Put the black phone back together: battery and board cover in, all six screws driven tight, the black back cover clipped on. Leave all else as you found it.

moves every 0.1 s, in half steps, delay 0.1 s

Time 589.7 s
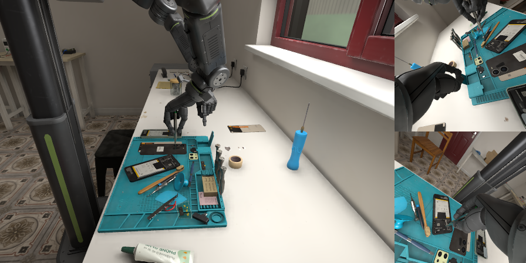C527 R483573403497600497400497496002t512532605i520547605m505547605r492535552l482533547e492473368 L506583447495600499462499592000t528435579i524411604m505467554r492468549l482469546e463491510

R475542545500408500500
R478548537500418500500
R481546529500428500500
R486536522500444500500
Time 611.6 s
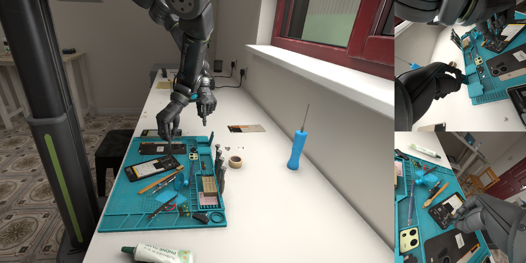C527 R478587412500600496429497430002t513532604i521546605m505547605r492535552l482533547e494484390 L506583447495600499462499592000t528435579i524411604m505467554r492468549l482469546e463491510

hold
hold
hold
hold
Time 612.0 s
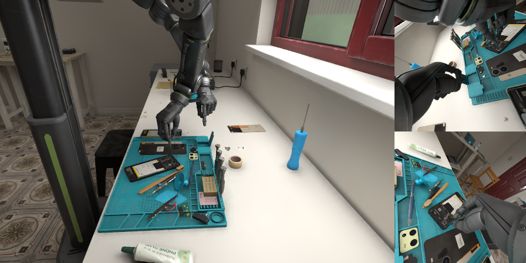C527 R478587412500600496428497430002t513532604i521546605m505547605r492535552l482533547e494484390 L506583447495600499462499592000t528435579i524411604m505467554r492468549l482469546e463491510

hold
hold
hold
hold
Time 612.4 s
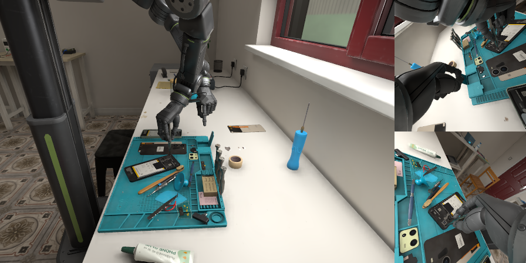C527 R478587412500600496428497430002t513532604i521546605m505547605r492535552l482533547e494484390 L506583447495600499462499592000t528435579i524411604m505467554r492468549l482469546e463491510

hold
hold
hold
hold
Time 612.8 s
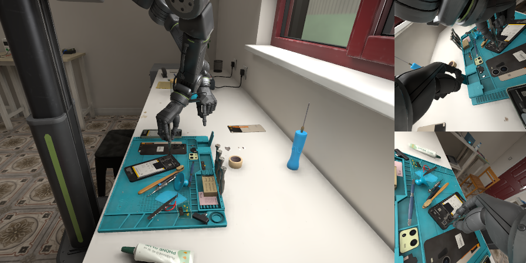C527 R478587412500600496428497430002t513532604i521546605m505547605r492535552l482533547e494484390 L506583447495600499462499592000t528435579i524411604m505467554r492468549l482469546e463491510

hold
hold
hold
hold
